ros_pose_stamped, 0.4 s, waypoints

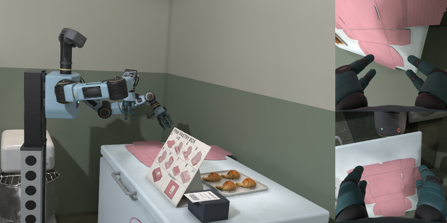R 397 -49 227, -2 8 -100, -6 99 8, 112, tips 19 -66 131, 19 66 131, -19 66 131, -19 -66 131. L 677 176 117, 50 -42 -76, 5 89 -46, 66, tips 19 40 125, 19 -42 128, -19 -42 128, -19 42 128. Base. Camera 217 -2079 612, 19 97 -17, 98 -18 6
right_pose: {position: {x: 0.3973, y: -0.0491, z: 0.2274}, orientation: {x: 0.030, y: -0.999, z: -0.042, w: 0.008}}
right_gripper: {position: 0.1117}
right_thumb: {thumb_x: 0.0186, thumb_y: -0.0658, thumb_z: 0.1312}
right_index: {index_x: 0.0186, index_y: 0.0657, index_z: 0.1312}
right_middle: {middle_x: -0.0186, middle_y: 0.0657, middle_z: 0.1312}
right_ring: {ring_x: -0.0186, ring_y: -0.0657, ring_z: 0.1312}
left_pose: {position: {x: 0.6768, y: 0.1760, z: 0.1174}, orientation: {x: -0.038, y: 0.936, z: -0.233, w: 0.260}}
left_gripper: {position: 0.0664}
left_thumb: {thumb_x: 0.0186, thumb_y: 0.0402, thumb_z: 0.1253}
left_index: {index_x: 0.0186, index_y: -0.0423, index_z: 0.1282}
left_middle: {middle_x: -0.0186, middle_y: -0.0423, middle_z: 0.1282}
left_ring: {ring_x: -0.0186, ring_y: 0.0424, ring_z: 0.1282}
base: {forward: 0.0000, left: 0.0000, turn_left: 0.000}

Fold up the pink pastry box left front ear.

right_pose: {position: {x: 0.4372, y: -0.1090, z: 0.1836}, orientation: {x: 0.055, y: -0.996, z: -0.072, w: 0.008}}
left_pose: {position: {x: 0.6768, y: 0.1758, z: 0.1045}, orientation: {x: -0.038, y: 0.936, z: -0.233, w: 0.260}}
left_gripper: {position: 0.0447}
left_thumb: {thumb_x: 0.0186, thumb_y: 0.0271, thumb_z: 0.1135}
left_index: {index_x: 0.0186, index_y: -0.0269, index_z: 0.1156}
left_middle: {middle_x: -0.0186, middle_y: -0.0268, middle_z: 0.1156}
left_ring: {ring_x: -0.0186, ring_y: 0.0269, ring_z: 0.1156}
